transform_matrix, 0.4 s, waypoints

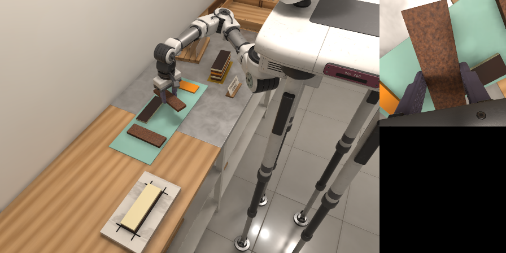R 593 118 116, 0 -1 -100, 35 94 -1, 47. Base. Camera 46 905 984, 33 -58 -74, -88 -47 -2
matrix: -0.938 0.345 0.001 0.593 0.345 0.938 -0.009 0.118 -0.004 -0.008 -1.000 0.116; gripper: 0.047
base: 0.000 0.000 0.000

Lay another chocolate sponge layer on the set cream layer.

matrix: -0.727 0.686 0.000 0.543 0.686 0.727 -0.004 0.266 -0.003 -0.003 -1.000 0.115; gripper: 0.046
